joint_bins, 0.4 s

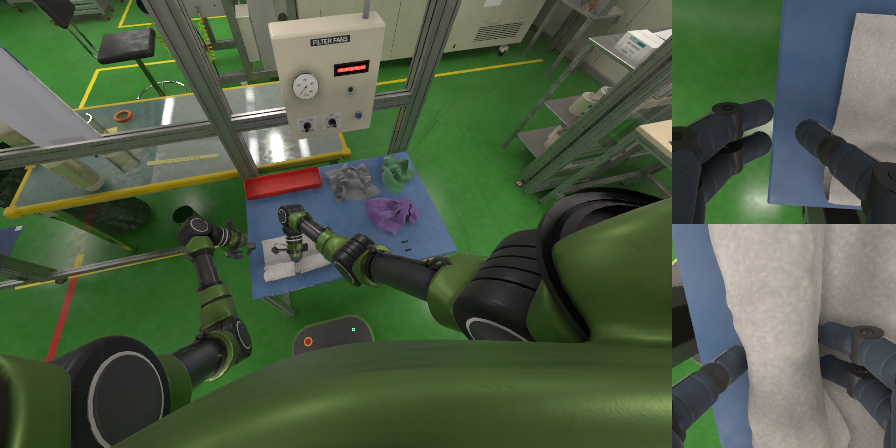R joints -30 29 40 33 -113 29, 411 74 825, -24 14 -96, 97 0 -24, 42, tips 0 -30 145, 12 30 146, -12 29 146. L joints 15 6 88 40 -103 81, 490 260 885, 0 0 -100, 0 -100 0, 14, tips 0 16 146, 12 -15 147, -12 -15 147. Torso joints 747. Base. Camera 96 -13 1734, 45 -11 -88, -23 -97 0

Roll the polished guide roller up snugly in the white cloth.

128 128 128 128 128 128 107 128 128 128 128 128 128 128 131 128 128 128 128 128 128 128 29 128 128 128 128 128 128 128 128 128 128 128 128 128
